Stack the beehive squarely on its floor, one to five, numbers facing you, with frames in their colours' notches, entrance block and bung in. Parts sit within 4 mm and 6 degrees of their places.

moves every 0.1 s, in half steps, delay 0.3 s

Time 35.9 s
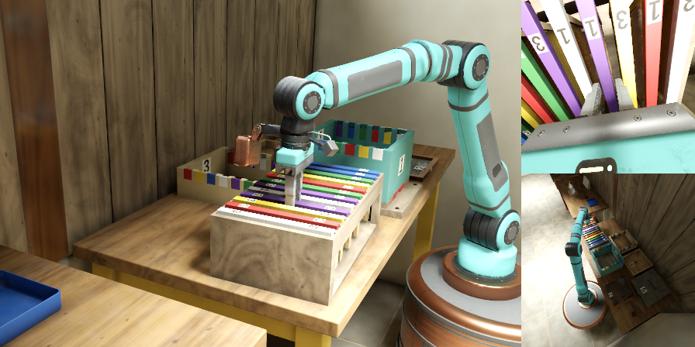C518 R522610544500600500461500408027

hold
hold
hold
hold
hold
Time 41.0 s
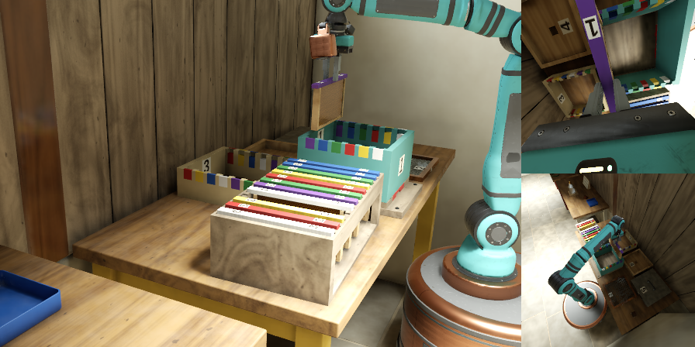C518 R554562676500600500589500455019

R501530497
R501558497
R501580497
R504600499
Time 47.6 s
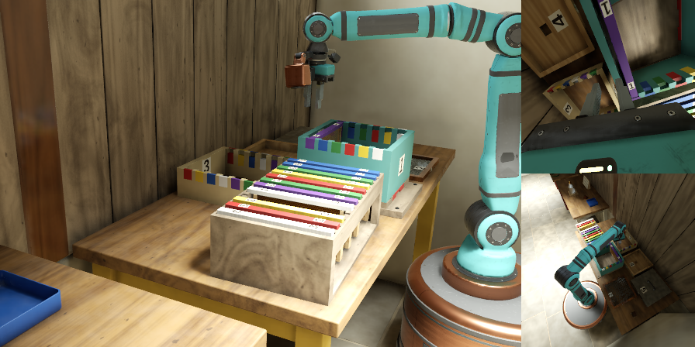C518 R542583672500600500577500436027

R513512424498546501500
R514514426498546501500
R514514426498546501500
R514514426500546500500
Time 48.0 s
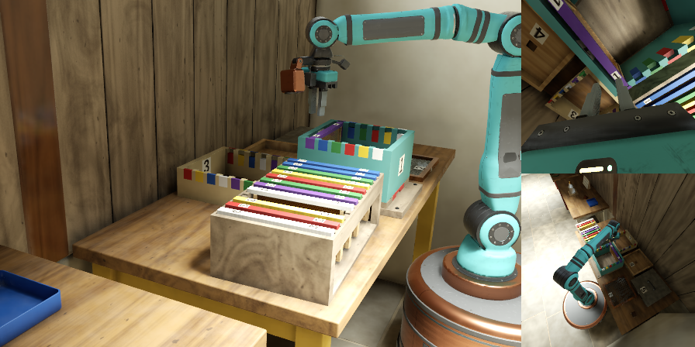C518 R543585660500600501558500419027

R513514424500546500500
R513514424500546500500
R514514426498546501500
R514516426498546501500
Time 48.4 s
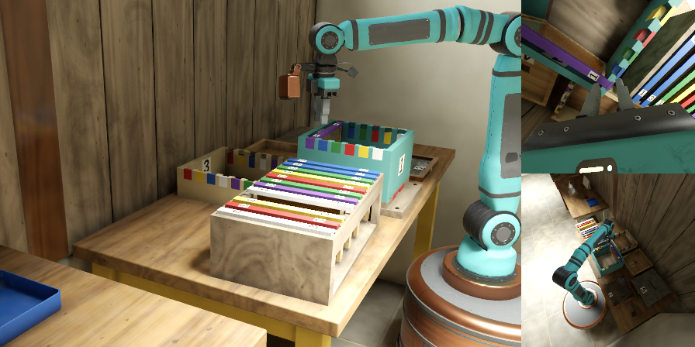C518 R546589645500600501530500405027

R514518426498546501500
R511520425500546500500
R512522427500546500500
R512526427500546500500
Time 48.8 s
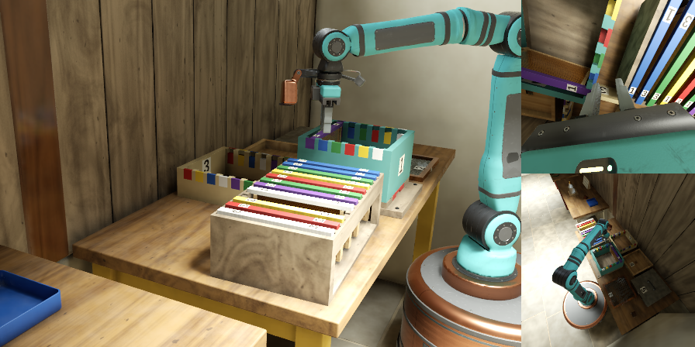C518 R548592632500600500502500400027

R513530430498542501500
R512534437498538501500
R509530453498530501500
R508522467500520500500
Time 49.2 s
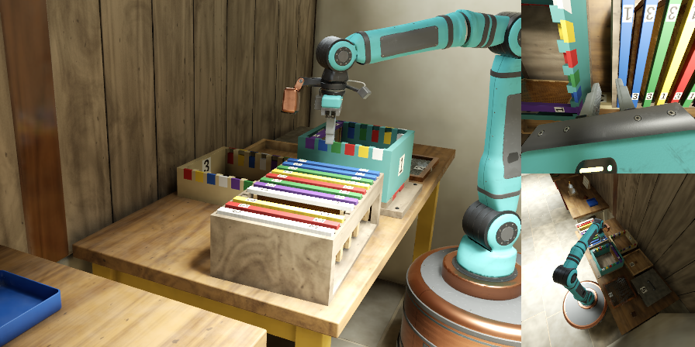C518 R550596621500600501478501402027

R504510483500512500500
hold
hold
hold
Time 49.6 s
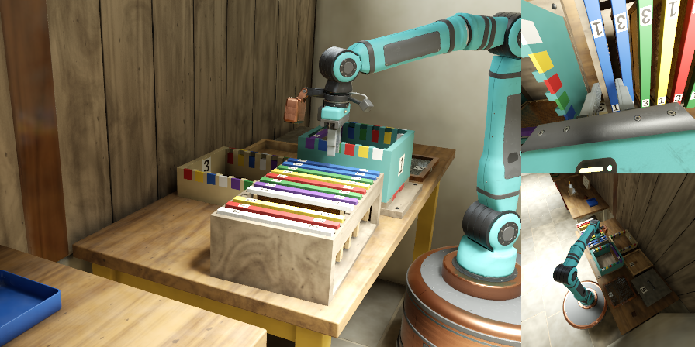C518 R551601612500600500462500408027

hold
hold
hold
R503496503
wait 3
R501516504
R500534504
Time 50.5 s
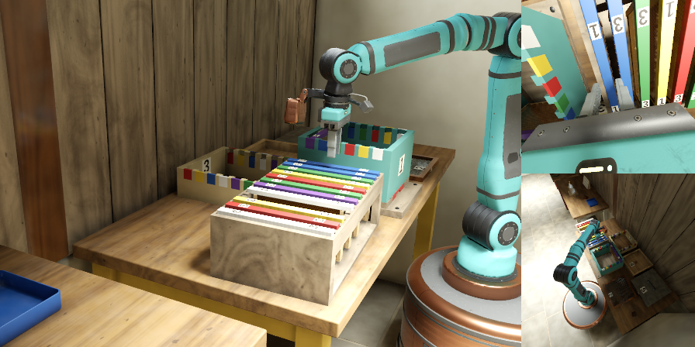C518 R551601612500600500460500408027

R500546504
R501544504
R501528504
hold
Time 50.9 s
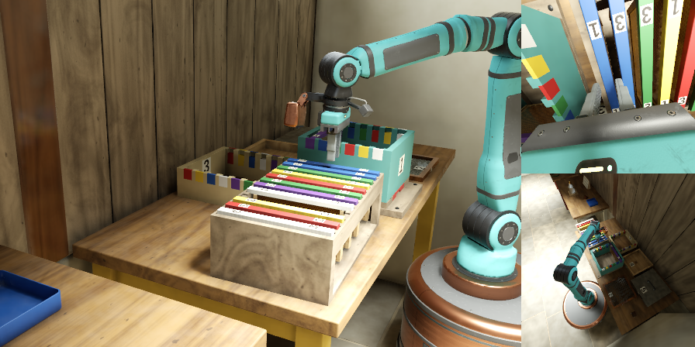C518 R551605612500600500460500408027

hold
hold
R503496501500500500473
hold
